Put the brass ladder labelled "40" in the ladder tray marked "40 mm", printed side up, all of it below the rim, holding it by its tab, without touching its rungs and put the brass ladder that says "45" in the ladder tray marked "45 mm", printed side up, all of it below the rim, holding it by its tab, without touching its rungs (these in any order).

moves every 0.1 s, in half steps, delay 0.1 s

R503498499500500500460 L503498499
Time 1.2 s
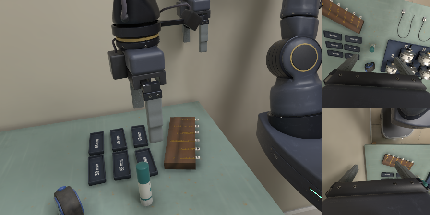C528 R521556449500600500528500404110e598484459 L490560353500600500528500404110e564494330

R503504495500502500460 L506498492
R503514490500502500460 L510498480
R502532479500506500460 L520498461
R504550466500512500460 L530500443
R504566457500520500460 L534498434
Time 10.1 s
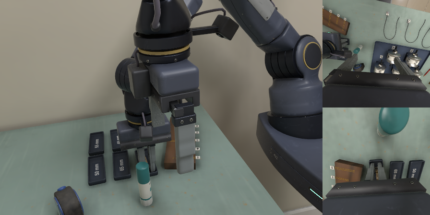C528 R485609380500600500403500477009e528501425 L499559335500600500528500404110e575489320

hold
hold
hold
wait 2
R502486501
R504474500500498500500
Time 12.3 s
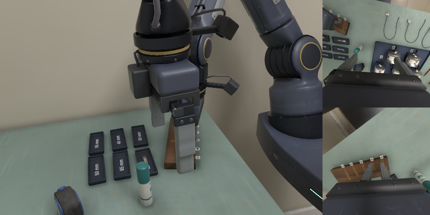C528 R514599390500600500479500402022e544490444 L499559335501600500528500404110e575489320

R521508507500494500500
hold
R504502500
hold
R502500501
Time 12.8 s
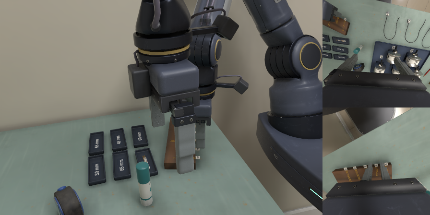C528 R518600391500600500484500401022e545490444 L499559335501600500528500404110e575489320

hold
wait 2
R502506501500500500495
R502512501
R502516501500500500495
R502516501
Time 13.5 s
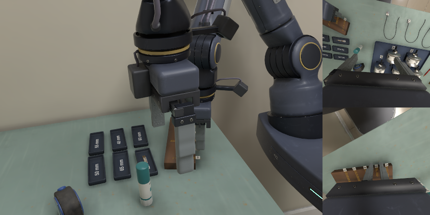C528 R517602392500600500484500401017e543491443 L499559335500600500528500404110e575489320

R502514501
R502508501
hold
hold
R502500501499500502495
hold
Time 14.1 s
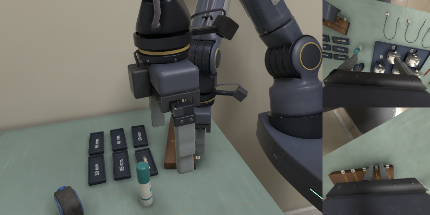C528 R518605392500600500484500401017e542491442 L499559335500600500528500404110e575489320

R503498499500500500495
hold
R501498498500500500496
hold
hold
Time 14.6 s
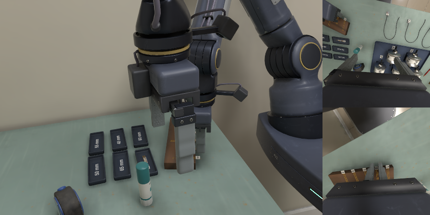C528 R518605392500600500484500401012e542491442 L499559335500600500528500404110e575489320

hold
R502500501500500500497
hold
R502498501
R502490501
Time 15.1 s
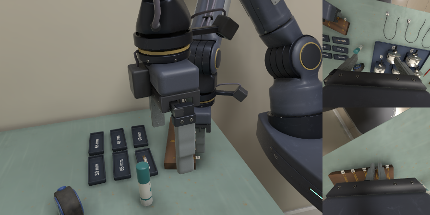C528 R518605392500600500484500401009e542491442 L499559335500600500528500404110e575489320

R503480499
R503476499
R502476501
R502484501
hold
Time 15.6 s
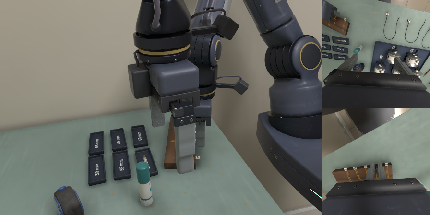C528 R518600392500600500484500401009e546490444 L499559335500600500528500404110e575489320

hold
R492496503500504500500
R477494509500510500500
R457492514500522500500
R441492519502534501500
R430492522502544501500
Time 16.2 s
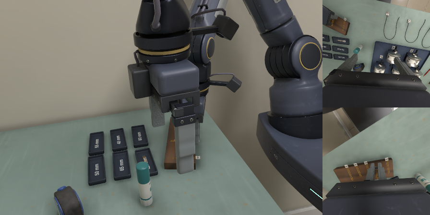C528 R511598394500600500473500404009e544491445 L499559335500600500528500404110e575489320

R430494522499550502500
R432496523499554502500
R437498521500554500500
R438498520500554500500e473516495
R435498520500554500500e473518495
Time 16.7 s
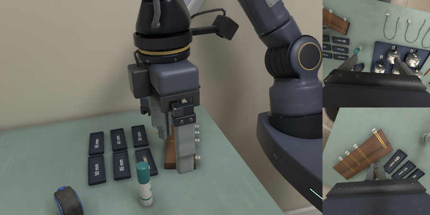C528 R493598400500600500432500426009e538494443 L499559335500600500528500404110e575489320

R433498521501554503500e472518492
R433500521501552503500
R430502522499548502500
R430506522500544500500
R438512520500534500500
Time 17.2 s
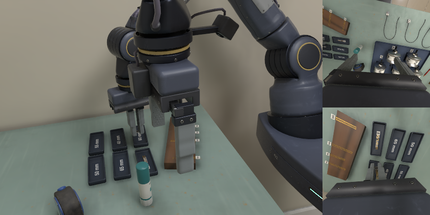C528 R474598405500600500406500465009e530499440 L499559335500600500528500404110e575489320

R451516515502522501500
R470516509501510503500
R488514505
R496508503499500502500
hold
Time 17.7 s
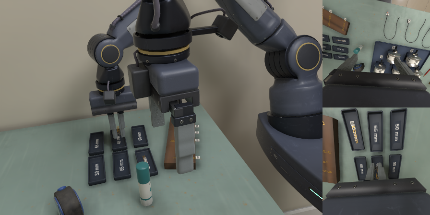C528 R465602408500600500402500478009e525504439 L499559335500600500528500404110e575489320

hold
hold
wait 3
R501506498
R499514497
R499520497
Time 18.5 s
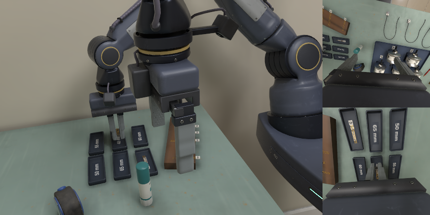C528 R465604408500600500402500478009e525504438 L499559335500600500528500404110e575489320

R500520500500500500500
R503518499
R503512499
R503506499
R500502500500500500503
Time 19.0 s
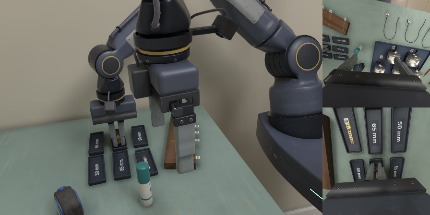C528 R464608408500600500402500478009e523506438 L499559335501600500528500404110e575489320

R500500500
hold
hold
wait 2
R503490499
R503478499
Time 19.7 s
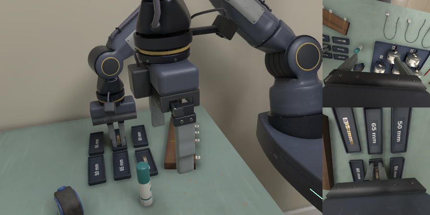C528 R464608408500600500402500478012e523506438 L499559335501600500528500404110e575489320

R503458499
R502442501
R502428501
R503424499500500500528
R501430498
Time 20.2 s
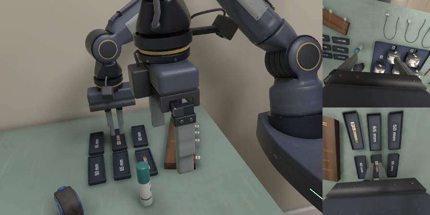C528 R464595408500600500402500478012e529501439 L499559335501600500528500404110e575489320

R503442499
R502460501
R502474501
hold
R503496499
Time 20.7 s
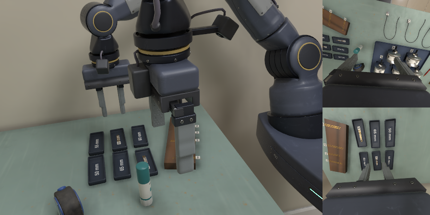C528 R464583408500600500402500478040e532498439 L499559335501600500528500404110e575489320

hold
hold
hold
hold
hold
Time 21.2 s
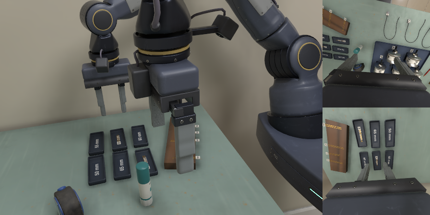C528 R464583408500600500402500478040e531498439 L499559335501600500528500404110e575489320

hold
hold
hold
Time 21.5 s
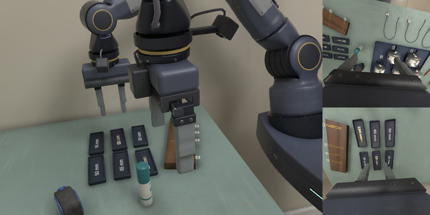C528 R464583408500600500402500478040e531498439 L499559335501600500528500404110e575489320

hold
hold
hold
hold
hold
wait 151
done
